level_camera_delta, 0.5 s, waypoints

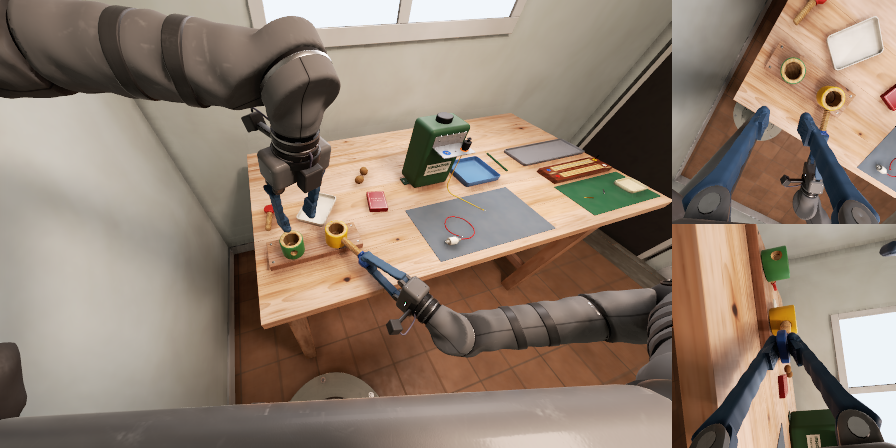R 84 516 315, -67 4 74, -3 -100 3, 10. L -77 326 301, -13 99 11, 76 3 65, 42. Camera 573, 0 76 65, 100 0 0

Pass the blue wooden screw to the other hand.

R499501501448504557490 L500500500500500500500
